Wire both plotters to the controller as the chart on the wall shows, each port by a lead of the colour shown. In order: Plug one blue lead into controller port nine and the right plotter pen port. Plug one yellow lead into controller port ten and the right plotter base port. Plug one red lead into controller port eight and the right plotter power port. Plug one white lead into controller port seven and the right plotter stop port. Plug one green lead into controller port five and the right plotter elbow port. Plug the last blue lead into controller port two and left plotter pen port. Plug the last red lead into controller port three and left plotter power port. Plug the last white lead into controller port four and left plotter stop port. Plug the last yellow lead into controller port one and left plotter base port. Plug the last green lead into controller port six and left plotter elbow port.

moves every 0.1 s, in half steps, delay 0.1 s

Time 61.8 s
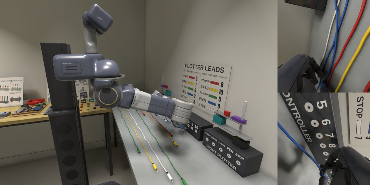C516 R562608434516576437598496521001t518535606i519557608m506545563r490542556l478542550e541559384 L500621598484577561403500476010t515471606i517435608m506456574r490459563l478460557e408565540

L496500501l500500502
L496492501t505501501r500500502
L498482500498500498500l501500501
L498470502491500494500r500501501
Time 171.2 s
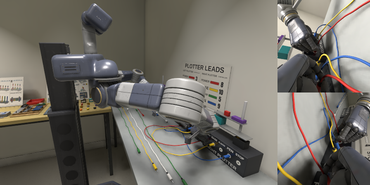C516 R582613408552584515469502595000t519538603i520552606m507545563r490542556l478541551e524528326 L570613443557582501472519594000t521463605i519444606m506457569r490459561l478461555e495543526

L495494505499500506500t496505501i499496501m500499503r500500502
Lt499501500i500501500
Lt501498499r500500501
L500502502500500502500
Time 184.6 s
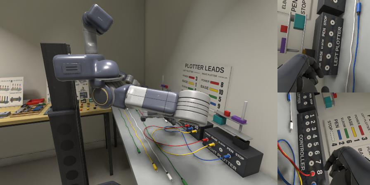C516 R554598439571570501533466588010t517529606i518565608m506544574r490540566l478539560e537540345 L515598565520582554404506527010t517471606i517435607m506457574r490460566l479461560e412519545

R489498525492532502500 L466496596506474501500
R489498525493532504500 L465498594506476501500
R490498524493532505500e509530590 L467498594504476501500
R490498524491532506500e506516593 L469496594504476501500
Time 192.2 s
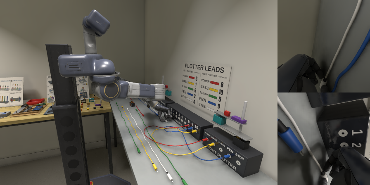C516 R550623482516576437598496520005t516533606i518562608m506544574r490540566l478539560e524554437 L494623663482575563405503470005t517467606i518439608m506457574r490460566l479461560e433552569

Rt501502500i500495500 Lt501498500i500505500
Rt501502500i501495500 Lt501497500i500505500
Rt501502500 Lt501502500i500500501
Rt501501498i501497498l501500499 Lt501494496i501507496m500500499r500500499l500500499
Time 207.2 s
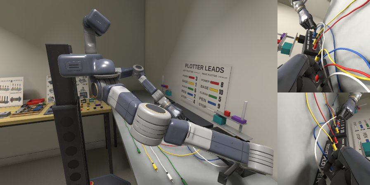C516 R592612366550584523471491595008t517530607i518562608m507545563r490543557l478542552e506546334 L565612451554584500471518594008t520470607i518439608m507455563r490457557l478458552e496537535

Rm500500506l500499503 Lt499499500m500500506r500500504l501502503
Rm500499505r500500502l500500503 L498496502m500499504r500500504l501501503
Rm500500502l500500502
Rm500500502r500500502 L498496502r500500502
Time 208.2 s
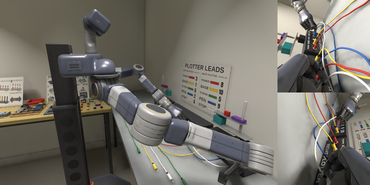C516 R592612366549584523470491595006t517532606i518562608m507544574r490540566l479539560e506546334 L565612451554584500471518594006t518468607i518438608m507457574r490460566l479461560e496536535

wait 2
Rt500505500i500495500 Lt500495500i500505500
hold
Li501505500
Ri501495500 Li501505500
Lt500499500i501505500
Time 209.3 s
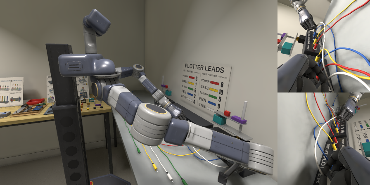C516 R592612366550584523470491595000t517537606i519554608m507544574r490540566l479539560e506546334 L565612451554584500472518594000t518464607i519446609m507457574r490460566l479461560e496536535

Rt503520488i504481487m500500497l501500497 Lt503478486i505519485m500500497r500500497
R498498502t502516490i502485490m500500497r500500497 L500498502t502480488i503518487m500500497r500500497l501499497
R505496503t501511494i502489494m500500497r500500497l501501497 L507500505t502479486i504520485m500500497r500500497
R509496504t501509495i502492495m500500497 L514500508t503479486m500500497r500500497l500500498
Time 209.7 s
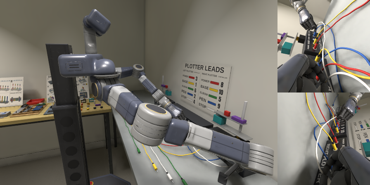C516 R592613366549584523470491595000t517538606i519553607m507544570r490540563l479539557e506546335 L565612451554584500472518594000t518464607i519447608m507457570r490460563l479461557e496536535

R514496508t501511494i502490494m500500497r500500497l500500498 L521500512m500500497r500500497l500500498
R518496509t502513493i503488492m500500497l500500498 L526502517m500500497l500500498
R520496510t502515492i503486491m500500497r500500497l500500498 L529502521m500500497r500499497l500499498
R523496512t502517491i503484490m500500497l500501498 L531500524
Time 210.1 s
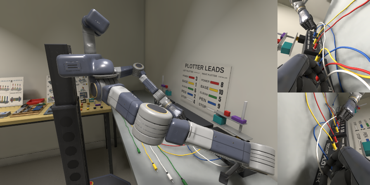C516 R593612366549584523470491595000t518538605i519553607m507544566r491540560l479540554e508547336 L567612451553585499472518594000t520462605i519448608m507456566r490460559l479460554e497533533

R525498511t502518489i504483488r499501498 L536500526t501481489m500499498l500499498
R522498508t502519489i504482488m500501498l500501499 L533500524
R520496508l500501499 Li504519487m500499498r500499499l500499499
Rr500501499
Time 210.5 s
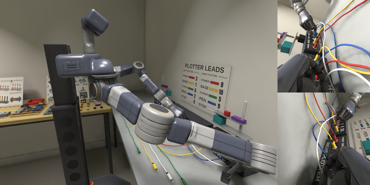C516 R594613366549584523470491595000t518538604i519553607m507544563r490541557l479541552e510548338 L568612452553585498473519595000t520462604i520448607m507456564r490459557l478459551e498531531

hold
Lr499499499
Rr500502499 L522498520
L506496511
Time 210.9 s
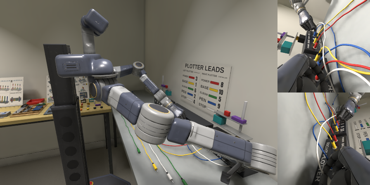C516 R594613366549584523470491595000t518538604i519552607m507545563r490541556l478541551e510548338 L568612452553585498473519595000t520462604i519448607m507455562r490458556l478459551e498531531

L501496506
L505498507
L512498510
L519498513
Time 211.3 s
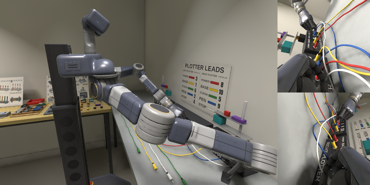C516 R595613366549584523470491595000t519538604i519552606m507545563r490543556l478541551e510547338 L567612452554584500472518594000t519462605i519447608m507455562r490457556l478459551e497534533

L524498518
L527498521
L531498524
L536498528
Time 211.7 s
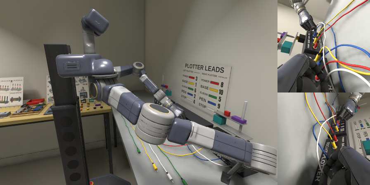C516 R594613366549584524470491595000t519538604i519552606m507545563r490543556l478541551e510548338 L568612452553585499473518594000t520462605i519447608m507455562r490457556l478459551e498532532

L536498530
L536498530
hold
hold
Rt501516492i503485491e510490508 Lt500484492i503516489r500499500
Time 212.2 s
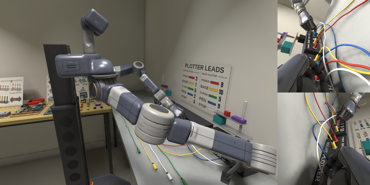C516 R594613366549584524470491595000t519538604i519552607m507545563r490543556l478541551e510548338 L568612452553585498474519595000t520462604i519448607m507455562r490457556l478459551e498531531

Rt501514493i503487492e514482509 Lt500486493i503514491
Rt500512495i502488494e521478512 Lt499487494i502513492
Rt500511495i502489494e517476513 Lt499489495i502512493
Rt500510496i502490495l500501500e517480513 Lt499489496i502511494
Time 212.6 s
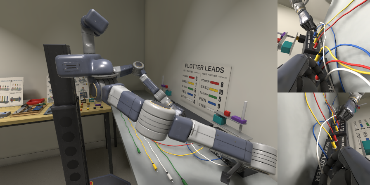C516 R594613366549584524470491595000t519538604i519552607m507545563r490543556l478541551e511544338 L568612452553585498473519595000t520462604i520447607m507455562r490457556l478458551e498531531

R511498506t500507497i501493496m500500502r500499502l500500501 L522498518502496500500t499492498i501508496m500500502r500501501l500500501
R503498504t499500500i499503499m500499506r500497503l501499504 L503498506500498500500t498500501i499498499m500501506r500502503l500501503
R498496502t499493502i499510501m500497507r500498508l500499505 L498496502500500500500t498507502i498490500m499501510r500504506l500501505
R496492501t499492502i499511501m499499508r500499505l501498506e500486498 L496494503t498509503i498489500m499501509r500502508l501502507
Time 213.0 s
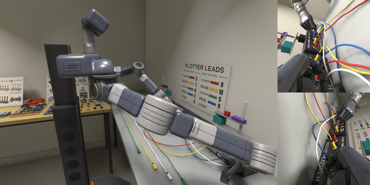C516 R594613366550584523470491595000t519537604i519554607m507544565r490542557l478541552e511541338 L568612452553585499473519594000t520462605i520446608m507456565r490458557l478459552e497533533

R489480498500498500500t498491503i498511502r500500503e497482496 L488480500t498510503i498489501m500502504
R478466492t499496501i499504500m500501504r500500502l501499503 L473466499t499504500i499494501m500500502l501501503
R462450485t500499500l500500502 L458452496i500499500m500499501r500500502
R449444481r500500502 L446446496t500499499r500500501
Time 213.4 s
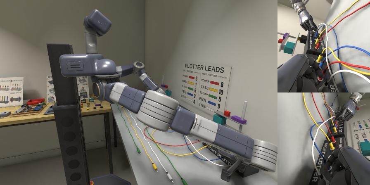C516 R593609366549584524470491595011t517529607i517566608m506543573r490540563l479539558e509537336 L566608452553585499473518594011t517472608i517434608m506458573r490460565l479461559e496530535

R444454486500506498500i500499500r500500502 L440458514500498500500i500502500
R444472495499512496500 L440478538502492502500
R451484499500522490500 L440490557502482502500
R461490499499530486500 L439494565504474501500
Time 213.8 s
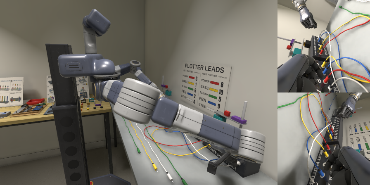C516 R581600362552583521474492596010t518529606i517565608m507543574r490540566l479539560e495528328 L553600455553585501470518594010t517471607i517435608m506456574r490460566l479461559e489529544

R467494498497534486500 L446494566506468501500
R469494498497534486500 L451496563506466501500
R471496498497534486500 L457498559506466501500e465522527
R473496497496534489500 L461498559506466501500
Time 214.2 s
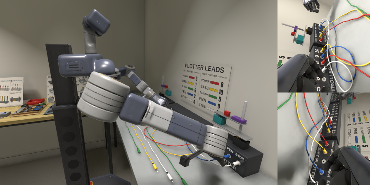C516 R574598361564577505498495600010t518529606i517565608m507543574r490540566l479539560e477524323 L541598470551585516450514585010t517471607i517435608m506456574r490460566l479461559e477539556

R475498499496536489500 L460500557506466501500
R475498499496536489500 L460500555506466501500
R475496499496534491500 L461500552507466503500
R475496499495534493500 L463500552507466503500e493504504
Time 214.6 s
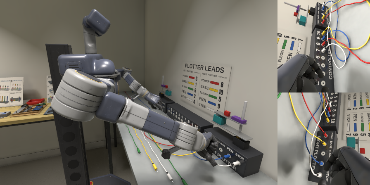C516 R569598360568571484525497597010t518529606i517565608m507543574r490540566l479539560e466522322 L532598483544584531429511570010t517471607i517435608m506456574r490460566l479461559e470543560

R477500498495536495500 L463500552508466500500e496502503
R477502498495536497500 L463500552508466500500
R477502498498536498500 L463500550507466503500
R477502498498536498500 L463500550507466503500
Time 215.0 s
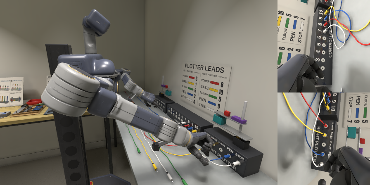C516 R565598359565568466548499588010t518529606i517565608m507543574r490540566l479539560e463519322 L525598494535583544415508553010t517471607i517435608m506456574r490460566l479461559e467545561

R477504496498534500500 L463500552506466501500
R477504496500534502500 L463500552506466501500e496504501
R477506498502534502500e522514498 L461500552507466503500
R477508498502534502500 L460500555509466502500
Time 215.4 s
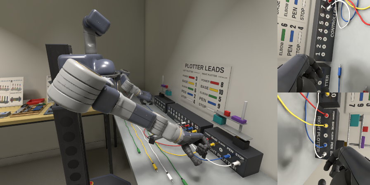C516 R559599357552568447572499570010t518529606i517565608m507543574r490540566l479539560e467518323 L515598507520581555404506526010t517471607i517435608m506456574r490460566l479461559e465547562

R477510498505534503500 L458502557509466502500
R477512496507532503500 L457508559506468501500
R475514499507532503500 L455520564506468501500e464508513
R475516499507532503500 L453530564506466501500e464508513
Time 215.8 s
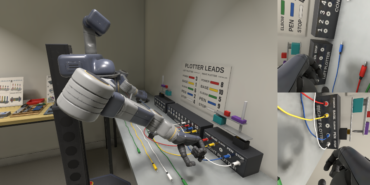C516 R553602356536571439587498549010t518529606i517565608m507543574r490540566l479539560e470523322 L506598520504578562400504501010t517471607i517435608m506456574r490460566l479461559e460549564

R473522497507528503500 L460538557504472501500e463506511
R471528496508524500500 L466546547504482501500e463508509
R469532496506516499500 L472544536502490502500e465504509
R469532496 L477536527
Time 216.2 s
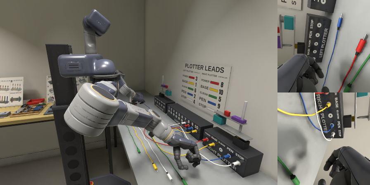C516 R548606355522575437595498531010t518529606i517565608m507543574r490540566l479539560e473532321 L497605531491576565402504482010t517471607i517435608m506456574r490460566l479461559e451551567

R477522498 L487522517
hold
L498500500
hold
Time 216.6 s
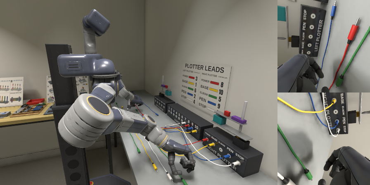C516 R542612355519576437596497526010t518529606i517565608m507543574r490540566l479539560e470537321 L494612537489575565402503479010t517471607i517435608m506456574r490460566l479461559e447550568

hold
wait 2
L500498498
hold
hold
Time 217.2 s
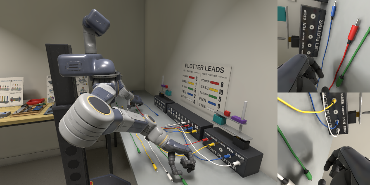C516 R543612355519576437596497526010t518529606i517565608m507543574r490540566l479539560e470537321 L494612536489575565402503479010t517471607i517435608m506456574r490460566l479461559e447550568

hold
R499520496 L496520503502494500500
R499538494e505530503 L496540503502490500500
R499542496500502498500e506532501 L498542502500492498500
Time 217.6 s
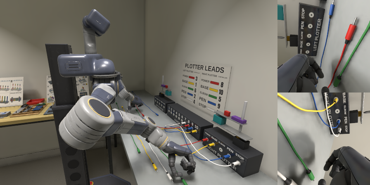C516 R543615354519576437596497526010t518529606i517565608m507543574r490540566l479539560e470538321 L493615537487575565403503476010t517471607i517435608m506456574r490460566l479461559e448552567

R500536498 L496536503500494498500
R498528498 L496528501
R496520501 L498520498
R498510500 L498510500
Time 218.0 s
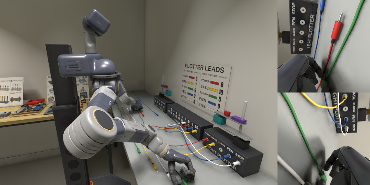C516 R543622354519575437597496526010t517529606i517565608m507543574r490540566l479539560e471545321 L493622537485575564404504473010t517471606i517435608m506456574r490460566l479461559e449558566

L498506500t501500500
hold
R498504500 Lt502500501
Rt502500501
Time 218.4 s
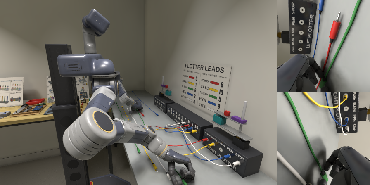C516 R543623354520575437597496525010t516529606i518565608m507543574r490540566l479539560e471545321 L493623537486575564404505473010t516471606i517435608m506456574r490460566l479461559e449558566

Lt503500501
hold
Rt502503501i501496500 Lt502497501i500504500
Rt501504501i500495500 Lt502496501i501505500
Ri501495500
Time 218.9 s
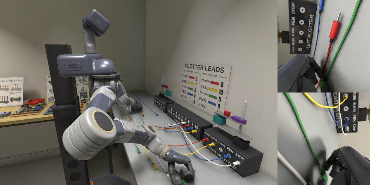C516 R543623354520575437597496525009t516530606i517565608m507543574r490540566l479539560e471545321 L493623537486575564404505473010t516470606i517435608m506456574r490460566l479461559e449558566

Rt501503500i501495500 Li500505500
Ri501495500 Lt501498500i501505500
Rt501502500 Li501505500
Rt501502500i501495500 Lt501498500i501505500
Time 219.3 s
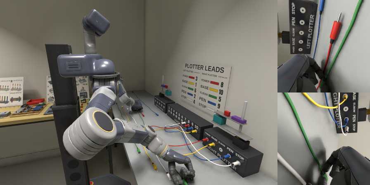C516 R543623354520575437597496526003t517534606i518560608m507543574r490540566l479539560e471545321 L493623537486575564404505473005t517467606i518438608m506456574r490460566l479461559e449558566

Rt501503500 Lt501498501i501505500
Rt501498500i500499500 Lt501497501i501506500
Rt501505497i501493496m500500499r500500499l500500499
Rt502513493i503486492m500500497r500500497l500500497 Lt501499499i501504498
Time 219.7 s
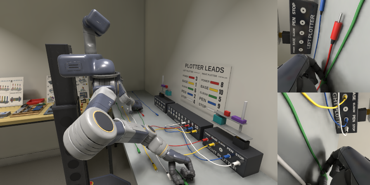C516 R543622354520575437597496526001t517535606i518559608m507543574r490540566l479539560e471545321 L494622537486575564404505473002t517465606i518440609m506456574r490460566l479461559e449558566

Rt503519489i504482488l501500497 Lt502491494i502512493m500500498r500499498l500500498
Ri504482489m500500497r500500497 Lt503483489i504518488m500500497r500500497
Rm500500497r500500497l501501498 Lt503481488i504520487m500500497r500500497l501500497
Ri504481488m500500497l500500498 L496504499m500500497r500500497
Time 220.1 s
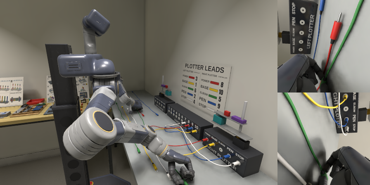C516 R543623354520575437597496525000t517536605i518559607m507543571r490540563l479539557e471545321 L494623537486575564404505473000t517464606i518441608m506456572r490460564l478461558e449558566

R498496500m500500497r500500497l500500498 L496498499m500500497r500500497l501499498
R496488501m500500497r500500497l500500498 L495488497m500500497r500500497l501499498
R496474503494500499500t503517489i504483489m500500497l500501498 L497476496m500500497r500500497l500500498
R495464505487500496500t502513492i503487492m500500497r500501497l500501498 L499466494t503484491i503517490m500500497l500500498e507484505
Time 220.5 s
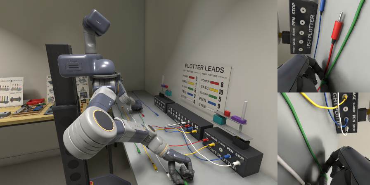C516 R543622354519575437597496526000t517535606i519558608m507544567r491540559l479540554e471545321 L493622537485575564404504473000t517464606i519442608m506456568r490460561l479460555e448558566

R496458509485500495500t501509495i502491495m500500497l500501498 L500458492t502489494i502513493m500500497r500499497l500500498
R496454511485502495500t501508495l500501498 L502454489t502491495i502510494m500500497l500499498
R494458513485500497500m500501498r499501499 L502460487t501491495m500500497r500499498l500499498
R494466513487500498500l500501499e527496503 L502468487m500499498r500499498
